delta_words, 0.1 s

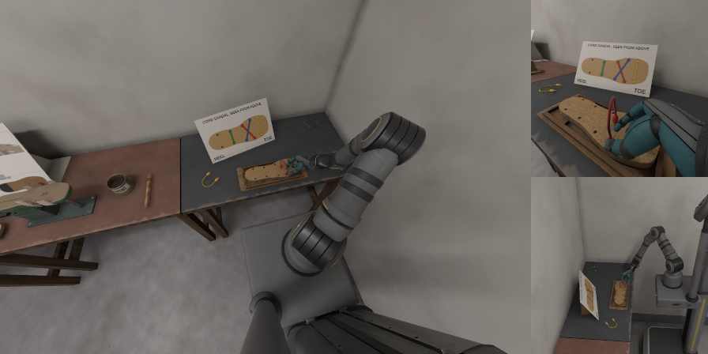R 108 680 439, -60 75 -26, -40 0 92, 8, tips 13 24 104, 13 54 105, 5 37 62. Base. Camera 741, 0 86 51, 100 0 0

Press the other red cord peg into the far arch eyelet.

R right 14 up 20 away 6 tipaway 2 ccw 3 tipright 6 open 2t500499500i500502500m500500500 B500500500
